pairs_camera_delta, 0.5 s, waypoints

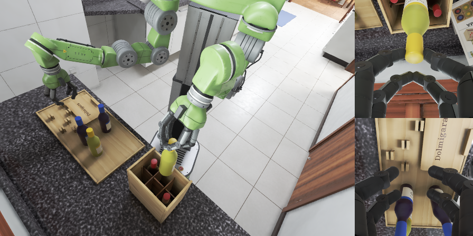R -506 -91 846, -15 62 77, 58 -57 57, 38, tips 19 -27 146, 18 27 147, -18 27 147, -18 -27 147. L -22 68 524, -46 73 50, 62 67 -42, 18, tips 18 17 146, 18 -17 146, -18 -6 145, -18 4 146. Base. Camera 874, 15 -62 -77

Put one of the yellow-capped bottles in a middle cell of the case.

R: position x=+0 y=+0 z=+0 grip=+1 thumb thumb_x=+0 thumb_y=+0 thumb_z=+0 index index_x=+0 index_y=+0 index_z=+0 middle middle_x=+0 middle_y=+0 middle_z=+0 ring ring_x=+0 ring_y=+0 ring_z=+0 | L: position x=-24 y=+101 z=+129 rotation rx=+0.8 ry=+0.0 rz=+0.0 grip=-15 thumb thumb_x=+0 thumb_y=-24 thumb_z=-12 index index_x=+0 index_y=+34 index_z=-18 middle middle_x=+0 middle_y=+31 middle_z=-20 ring ring_x=+0 ring_y=-32 ring_z=-22 | base forward=+0 left=+0 turn_left=+0.0
